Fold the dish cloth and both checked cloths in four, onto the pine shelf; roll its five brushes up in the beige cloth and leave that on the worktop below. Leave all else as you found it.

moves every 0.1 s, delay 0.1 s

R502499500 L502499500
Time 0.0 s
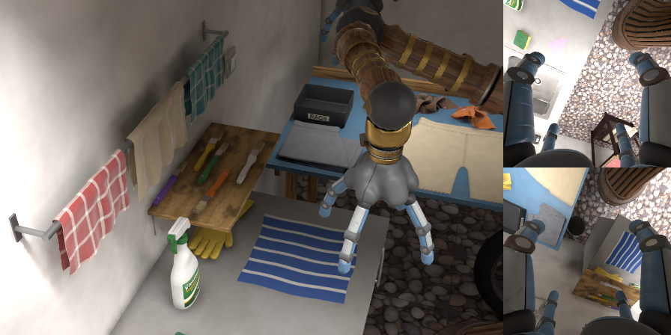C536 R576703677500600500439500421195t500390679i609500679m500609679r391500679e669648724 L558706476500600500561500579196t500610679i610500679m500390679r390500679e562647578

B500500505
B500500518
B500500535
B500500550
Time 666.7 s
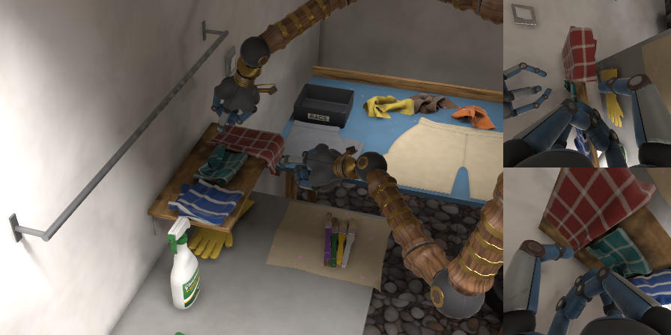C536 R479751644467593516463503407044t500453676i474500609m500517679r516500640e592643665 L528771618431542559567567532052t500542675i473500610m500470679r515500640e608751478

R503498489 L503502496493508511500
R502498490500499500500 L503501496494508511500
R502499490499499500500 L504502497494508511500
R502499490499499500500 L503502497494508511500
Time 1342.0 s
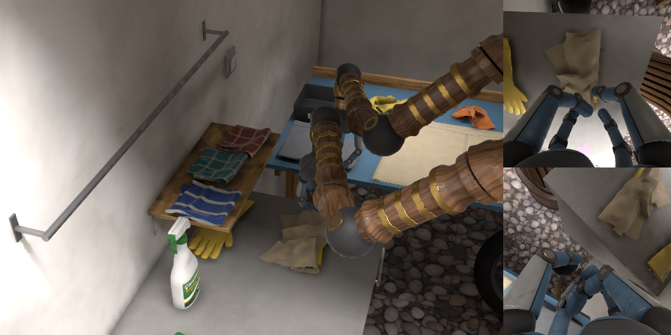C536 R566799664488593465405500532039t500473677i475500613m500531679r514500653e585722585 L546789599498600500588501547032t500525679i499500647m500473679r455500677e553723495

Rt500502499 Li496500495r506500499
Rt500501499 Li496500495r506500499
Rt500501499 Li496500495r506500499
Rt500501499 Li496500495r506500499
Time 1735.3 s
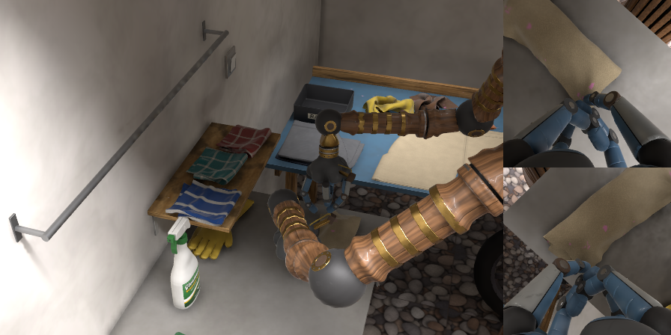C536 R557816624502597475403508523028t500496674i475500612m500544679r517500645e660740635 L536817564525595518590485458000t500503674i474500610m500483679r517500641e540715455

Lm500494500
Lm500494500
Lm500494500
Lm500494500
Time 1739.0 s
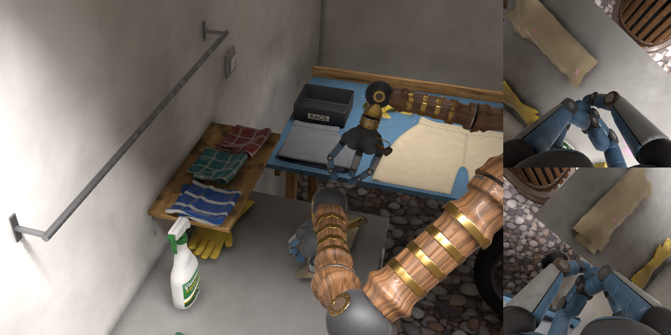C536 R576798638472592471407482532031t500496674i475500612m500547679r517500645e695740627 L543797546497596529592514462029t500502673i474500610m500453679r517500641e545710423

R518500508496500504500 L510497486502499504500
R518501508496499504500 L511497486501500504500
R518502508496499504500 L511497486501500504500
R518502507496500504500 L510497487501500504500
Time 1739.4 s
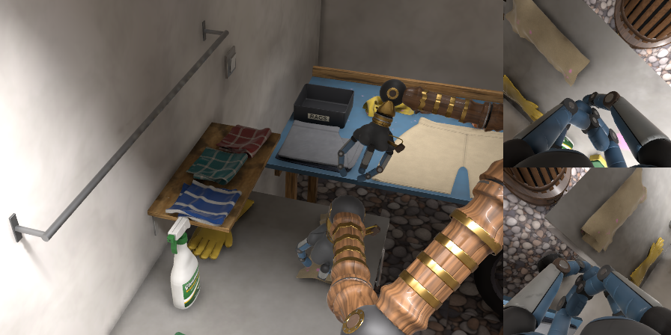C536 R583798642466588466408477533031t500496674i475500612m500547679r517500645e703738625 L547796540491594532591521464029t500502673i474500610m500453679r517500641e551710415

R517502506497500504500 L511498487501500503500
R517502506497500504500 L511498487501500503500
R516503505497500504500 L511498488501499503500
R515504505497499504500 L510499489501499503500
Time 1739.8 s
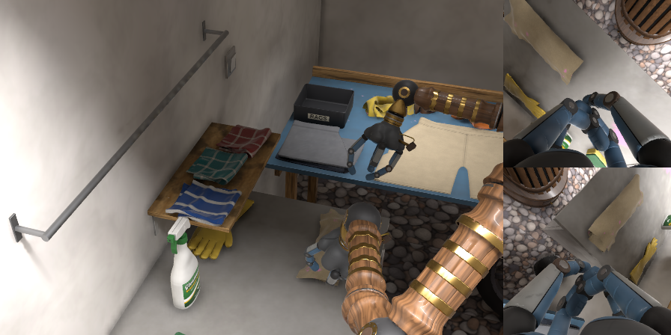C536 R590800645460583461410473534031t500496674i475500612m500547679r517500645e710737622 L551795534486593534589527464029t500502673i474500610m500453679r517500641e555710409

R515504505497499503500 L510499489501500503500e506498491
R514504504497500502500 L510499490500500503500
R513504503498500502500 L509499491500500502500
R512504503498500503500 L508499492501500502500
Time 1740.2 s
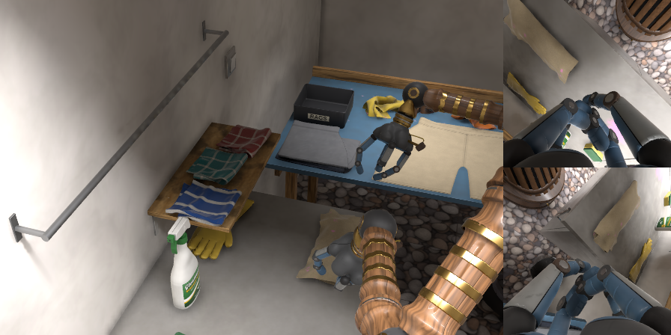C536 R596801648456579458411470535031t500496674i475500612m500547679r517500645e713736619 L555795530481592535588531465029t500502673i474500610m500453679r517500641e559710404

R511504502 L507499493501500502500
R509503501499500502500 L507500494501500502500
L504500496
R502500500
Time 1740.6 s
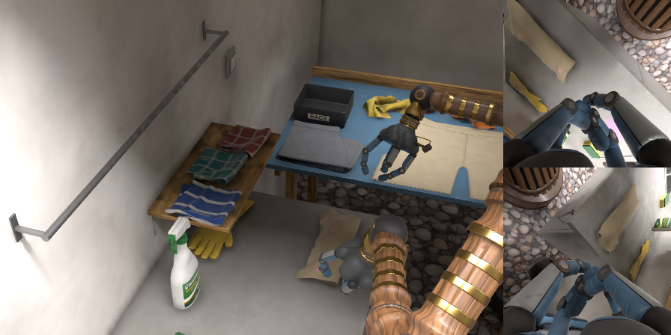C536 R601803649453577456412467535031t500496674i475500612m500547679r517500645e716735617 L558794527478591536587535466029t500502673i474500610m500453679r517500641e562710400

hold
hold
R502497499t500486504i512500536m500483501r485500518 L502499498t500516505i513500538m500517501r484500522
R504495498501500500500t500477505i552500566m500482500r459500532 L503497496499500500500t500527506i553500568m500518500r454500538
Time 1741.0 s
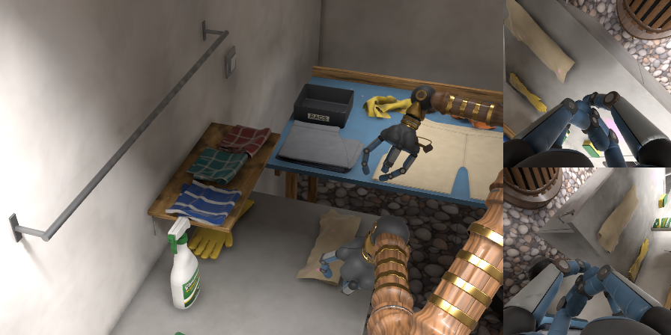C536 R601804649453576456413467535031t500496674i475500612m500547679r517500645e716735617 L558795527478591536587535466029t500502673i474500610m500453679r517500641e563710400

R506494497502500500500t500472505i558500564m500490500r454500528 L503496495t500528505i553500562m500510500r457500531
R507493496502500500500t500477502i555500545m500504499r460500515 L503496495t500523502i550500542m500497498r463500515
R507492497502500500500t500481500i538500514m500513500r471500505 L503496495t500519500i540500514m500487499r473500504
R508491497502500500500t500480500i528500504m500517500r475500503 L503496495499500499500t500520500i531500506m500483500r475500503
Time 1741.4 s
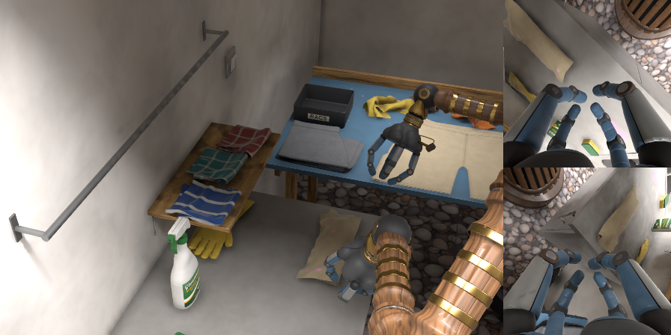C536 R603802648453577457413466535042t500472679i516500672m500533679r478500675e719734616 L559794526478591535587534465042t500528679i514500671m500467679r477500675e563709399

R508490496503501500500t500481500i525500502m500519500r478500501 L503496494t500519500i529500504m500481501r477500502
R508490496503501499500t500482499i523500500m500519500r480500500 L504495494499500500500t500517499i524500501m500481500r479500500
R509490496503500499500t500481500i521500500m500519500r481500500e511492499 L504494493499500500500t500519500i521500500m500481500r480500500
R510489496503500500500t500481500i520500500m500519500r481500500 L504494493499500500500t500519500i519500500m500481500r481500500
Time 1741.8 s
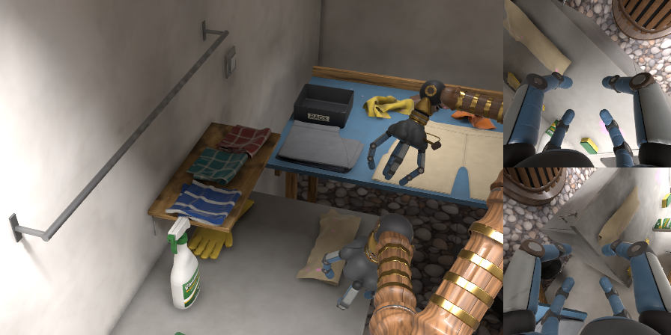C536 R606797647453580462413465534090t500445679i554500679m500555679r445500679e723732613 L560792523479592534588533465089t500554679i554500679m500446679r445500679e563708398

R511489496503500500500t500481500i519500500m500519500r481500500 L504494492498500500500t500520500i519500500m500481500r481500500
R511489496503500500500t500482500i519500500m500519500r481500500 L505494492t500519500i519500500m500480500r481500500
R510488496503501500500t500482500i519500500m500519500r481500500 L505494493499500499500t500518500i519500500m500481500r481500500
R510488495503501500500t500484500i519500500m500519500r481500500 L504495493t500515500i519500500m500481499r481500500
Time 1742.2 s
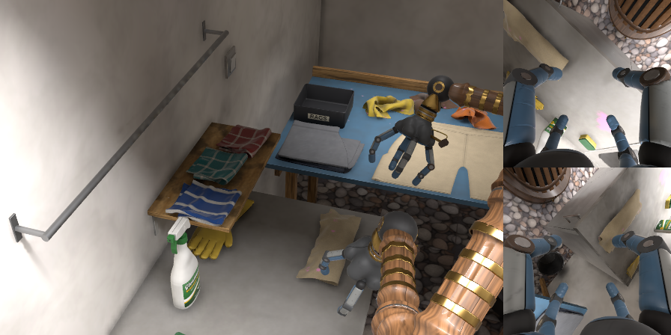C536 R611793646454582466413464533136t500422679i577500679m500577679r423500679e729729611 L561789520479592532588533464136t500578679i577500679m500423680r423500679e563706396

R511488495503500500500t500482500i519500500m500519500r481500500 L504494492499501499500t500517500i519500500m500481499r481500500
R511489496503500500500t500481499i518500499m500519499r482500499 L504494492498501500500t500517500i519500499m500481499r482500499
R510489496503501500500t500487500i515500499m500515499r485500499 L504494493498500500500t500513501i515500500m500485500r485500500
R510489496503501499500t500493500 L504494494t500507501m500491500
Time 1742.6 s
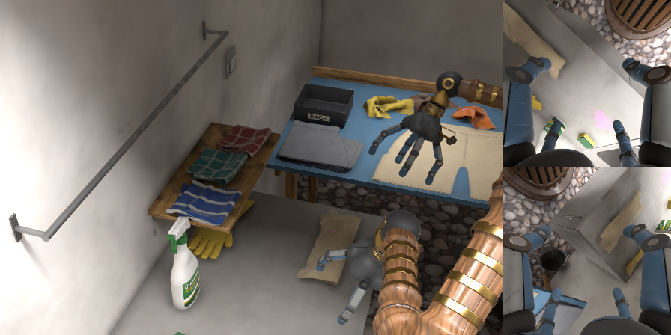C536 R615788644453583471413463532182t500399679i601500679m500601680r399500679e734726607 L563786517480593530588531463181t500600679i601500679m500399679r399500679e562703394

R509489496503500499500t500497500i504500500r496500500 L504494494499500499500t500504500i503500500r496500500
R508490496503500500500t500497499 L504495493t500504499
R508491497502500500500t500499500 L504496494499500500500t500502499
R508492497502500500500 L504496494499500500500
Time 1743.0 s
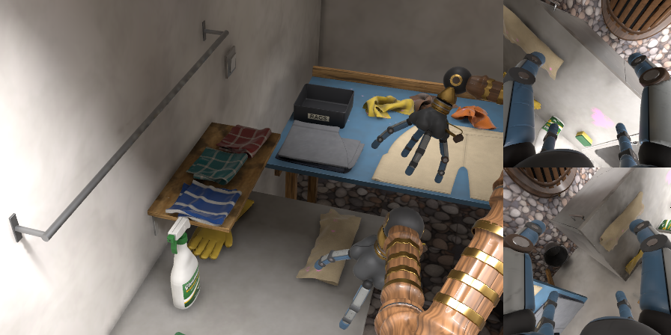C536 R619783643454585475413462531195t500391679i610500679m500610679r390500678e739723604 L564784514481594529588529463196t500609679i609500679m500390679r390500679e562701392

R508493497502500500500 L503496495
R507493497502500500500 L503496496499500500500
R506494498502501500500 L503496497
R505495498 L502497497
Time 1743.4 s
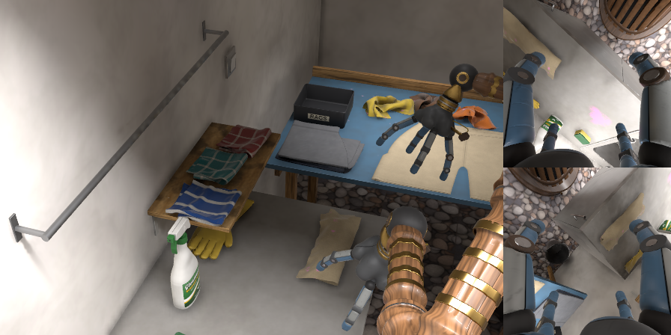C536 R622780642454586478413461530195t500390679i610500679m500610679r390500679e742721601 L565783512481594528588529462196t500609679i609500679m500390679r390500679e562700391

R503497498
hold
R501499500 L501499499
hold
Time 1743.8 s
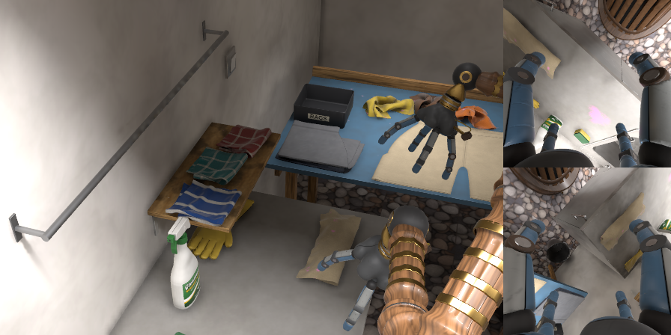C536 R623779641454586480413461530195t500390679i610500679m500610679r390500679e743720600 L566782511481594527588529462196t500609679i609500679m500390679r390500679e563699391

hold
hold
hold
hold
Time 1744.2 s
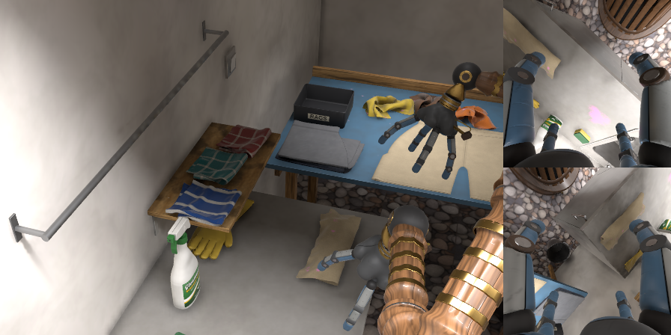C536 R623779641454586479413461530195t500390679i610500679m500610679r390500679e743720600 L566782511481594527588529462196t500609679i609500679m500390679r390500679e563699391

hold
hold
hold
hold
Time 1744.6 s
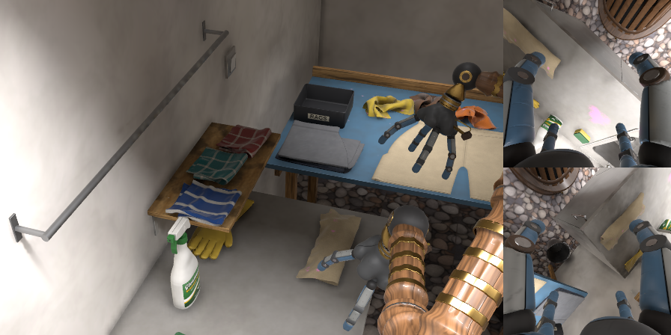C536 R623779641454586479413461530195t500390679i610500679m500610679r390500679e743720600 L566782511481594527588529462196t500609679i609500679m500390679r390500679e563699391

hold
hold
hold
hold
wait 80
done
